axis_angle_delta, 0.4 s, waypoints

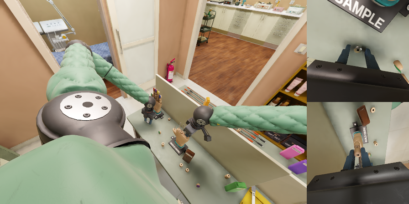R 488 232 1033, 0 14 -99, -100 0 0, 18. L 421 562 835, -14 -4 -99, 25 -97 0, 42. Base. Head 53 46. Camera 112 74 1677, 41 55 -73, 80 -60 0

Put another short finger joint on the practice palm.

right position: 0.0 -0.1 -0.9; rotation: 0.65 -0.74 -0.19 0.1; gripper: 0.0
left position: 0.0 0.0 0.0
base: 0.0 0.0 0.0
head: -0.1 -0.1
